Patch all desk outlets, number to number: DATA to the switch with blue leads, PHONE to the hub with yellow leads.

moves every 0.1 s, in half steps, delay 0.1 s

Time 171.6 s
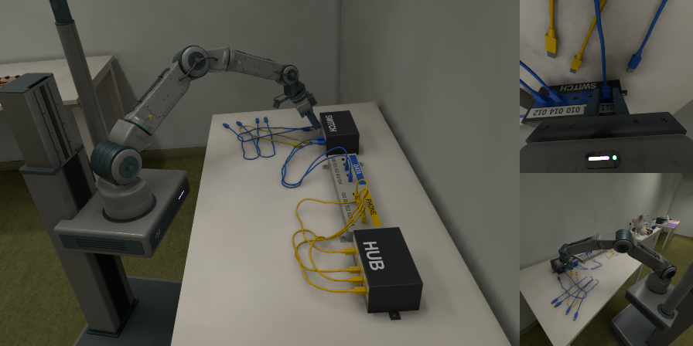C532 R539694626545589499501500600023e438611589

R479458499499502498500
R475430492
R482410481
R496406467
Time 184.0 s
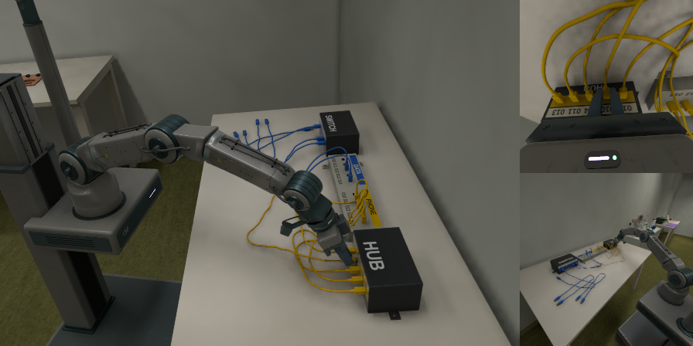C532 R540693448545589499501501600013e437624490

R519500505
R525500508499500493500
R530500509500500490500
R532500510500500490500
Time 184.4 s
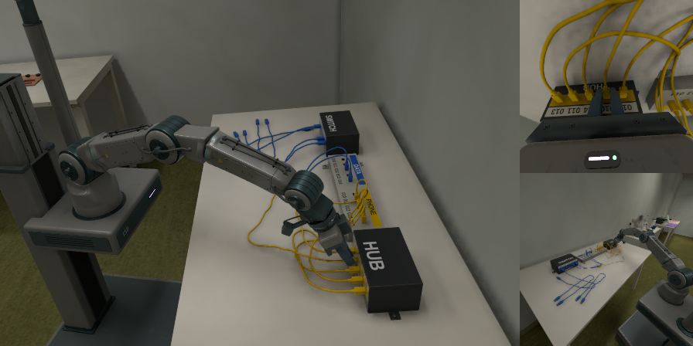C532 R540693448546589498501501600013e437625490

R535500510500500490500
R537500511
R537502511501498489500
R533502512
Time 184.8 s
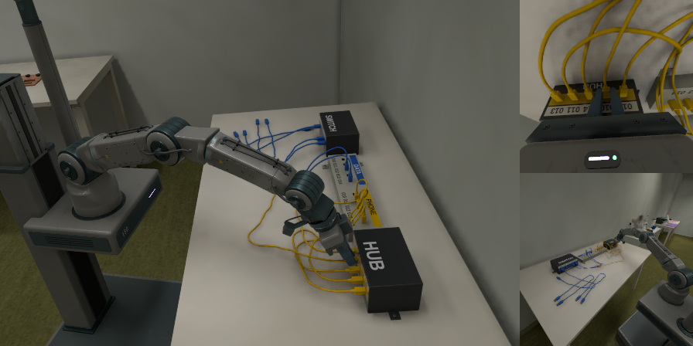C532 R541693448546589498502502600013e438626490

R516500507501500494500
R501500504500500500500
R498500504500500500500
R501500504
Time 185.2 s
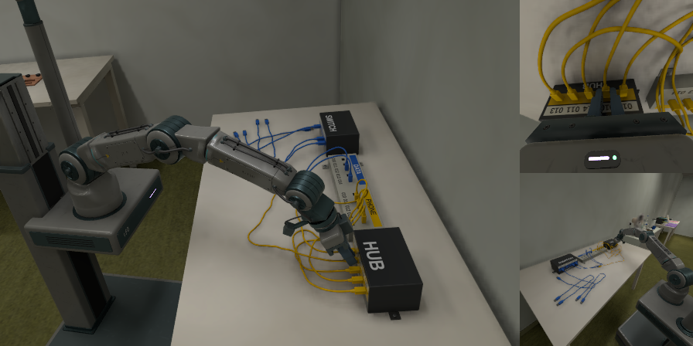C532 R541693448546589498501502600013e437625490

R501500504
R501500504
R500500500500500500500 B500500500
hold
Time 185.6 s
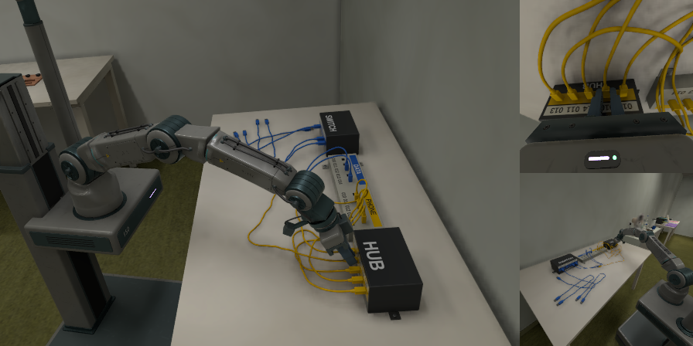C532 R541693448547588498501502600013e437625490

hold
R501500502
R500500500 B500500500
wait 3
R501500502500500500510
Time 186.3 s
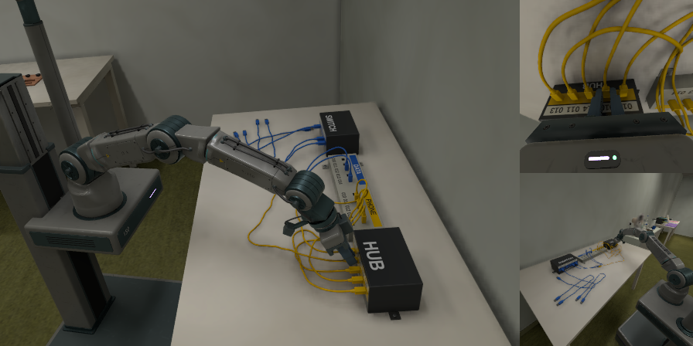C532 R541693448546589498501502600013e437625490

hold
R500500500
R487480500
R472448500
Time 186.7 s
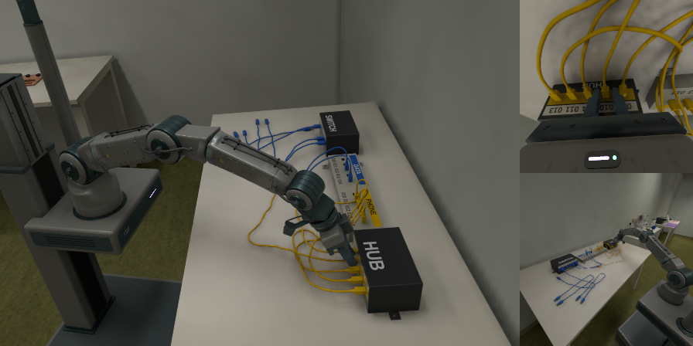C532 R541693448546589498501502600023e438625490

R459418513501496502500
R454408535502488506497
R452428568500476510500
R452464599499466514500
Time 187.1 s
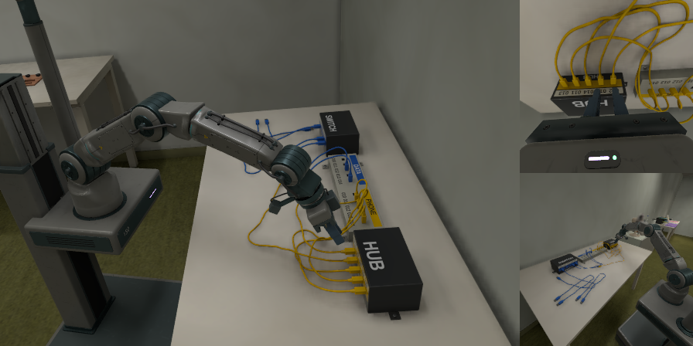C532 R533676453545590501495501600020e431610492

R454496616498460517500
R453510622498454520500
R453516622495450519500
R452518620493450519500
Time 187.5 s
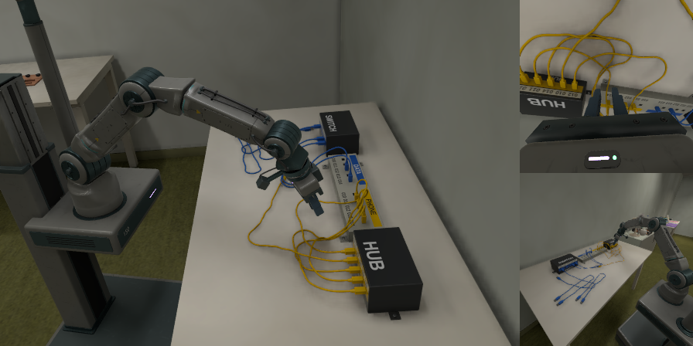C532 R523675478531594511464501593020e425597500

R453516622490448519500
R453516622490448519500
R453518619488450517500
R453516619487450516500
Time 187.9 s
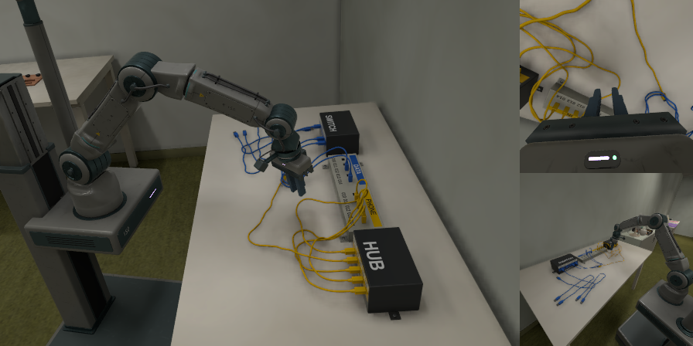C532 R512679505514598512431501573020e422591510

R455522618485452513500
R457532614485456510500
R461544600489464509500
R470554577491472508500
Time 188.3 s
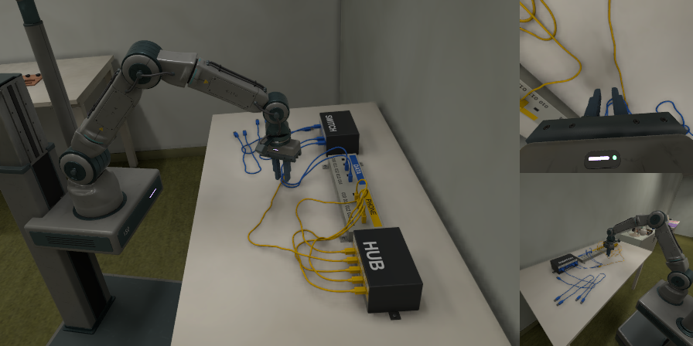C532 R502685530502600504411500545020e422588522

R481556552493480504500
R488548533
R493530516500498500500
hold
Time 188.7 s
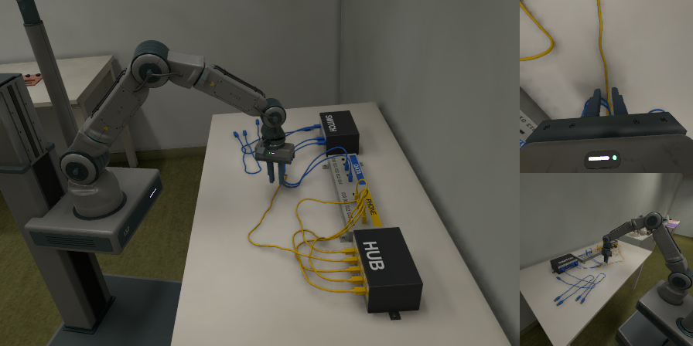C532 R498696540500600500406500534020e425590528

R500502500
R500500500
hold
hold
R500516500500498500500
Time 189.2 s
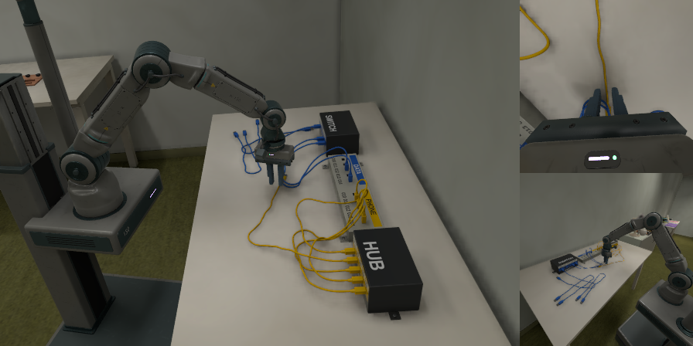C532 R498697541500600500406500534020e425590528

R502530499
R503534500
R500526500
R498516501
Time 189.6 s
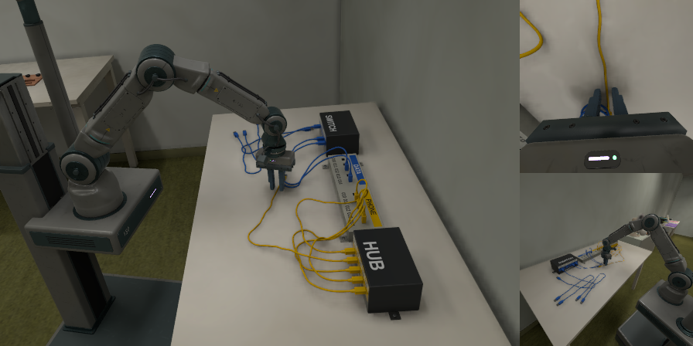C532 R499702541499600500406499533020e427592528

R500510500
hold
hold
R500502500500500500480
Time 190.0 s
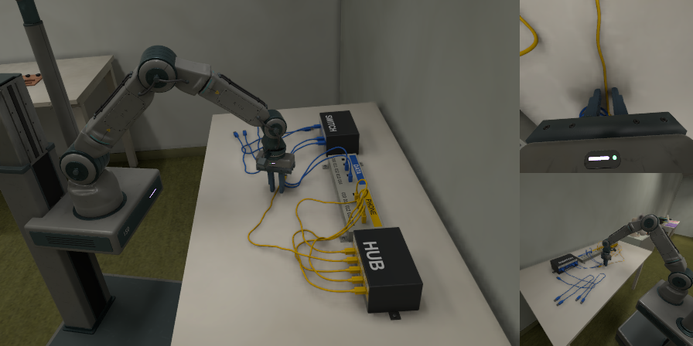C532 R499704541500600500406500533020e428593528

hold
hold
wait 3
R489496483
R478490464500498500500
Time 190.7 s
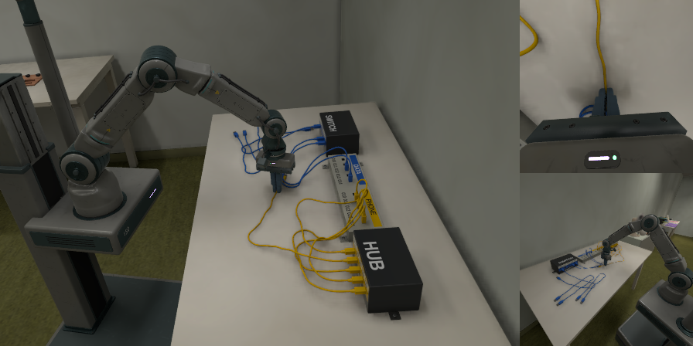C532 R499704541500600500406500533002e428593528

R467488442500484500500
R461492428500468500500
R456498422500456500500
R456500422500452500500
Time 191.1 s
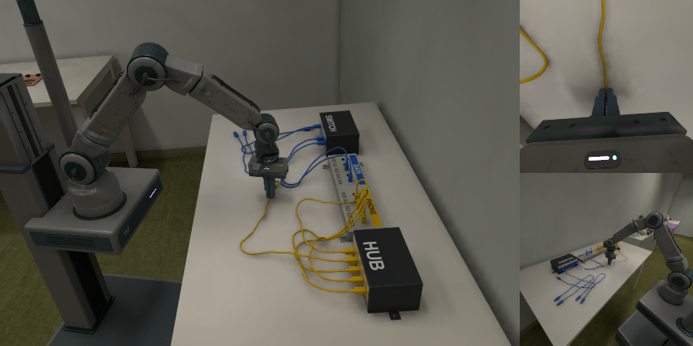C532 R492702529500600500402500522002e423589522

R457502426500464500500
R464504434501480502500
R471506449501490502500
R478506461500496500540
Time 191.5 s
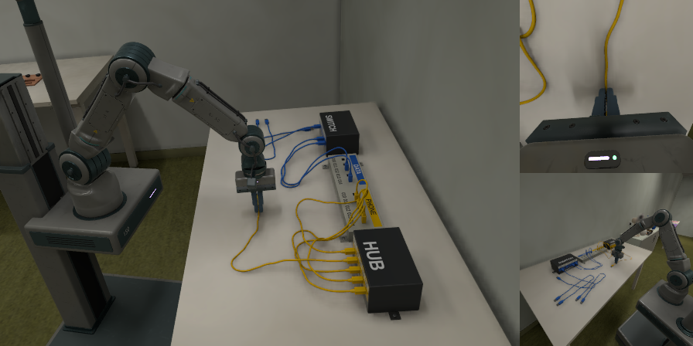C532 R483703514500600500400500495002e417586512

R488502479499500498540
R496500495498500501522
R500500500
R502498499
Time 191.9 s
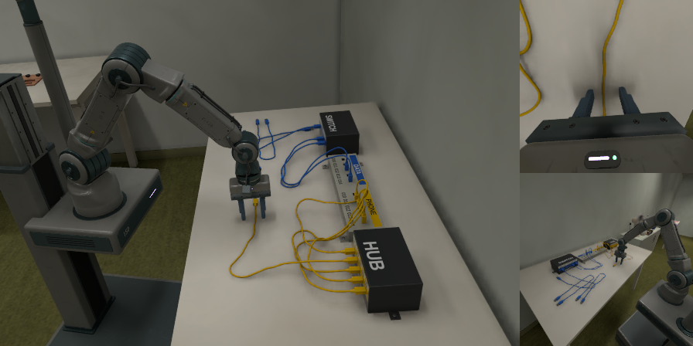C532 R480703509500600500400500493046e415585509

R500480500
R500460500
R498440501
R500432500
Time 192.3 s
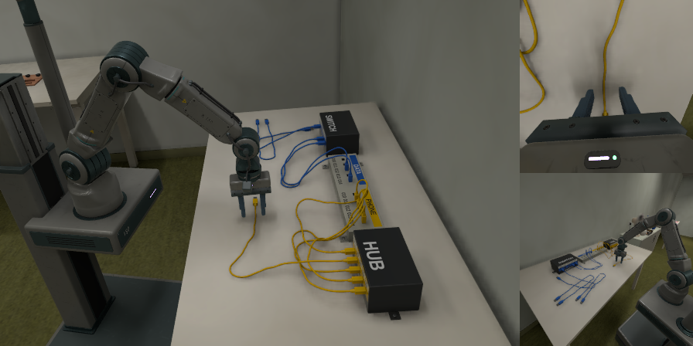C532 R480699508500600500400500493046e413583510

R500454500
R500484500
hold
hold
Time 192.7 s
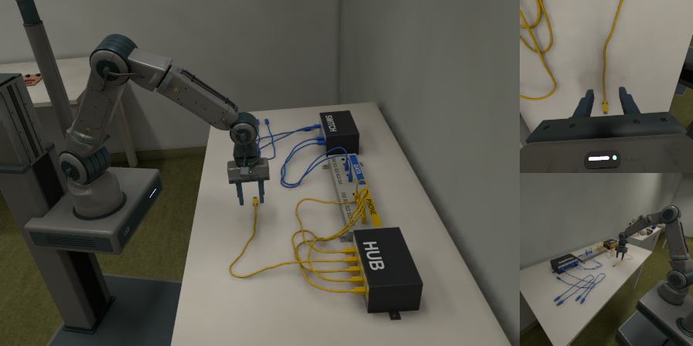C532 R480690508500600500400500493046e408580511

R501502507493526498484
R502502512486552499500
R500500516483562501500
R500502513485562504500
